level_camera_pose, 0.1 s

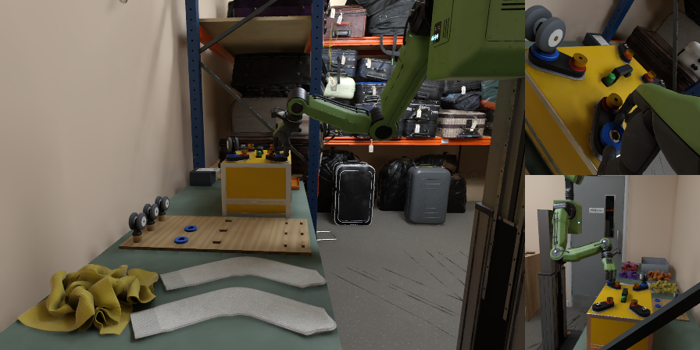R 65 176 1152, 0 100 0, -30 0 95, 20, tips 17 22 107, 17 70 108, 6 45 63, -10 42 56. Base. Camera 391, 0 20 98, 100 0 0
R516544538500600500470500595020t500500500i500500500m500500500r500500500 B500500500

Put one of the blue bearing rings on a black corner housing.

R516544538500600500470500595005t500503499i500496498
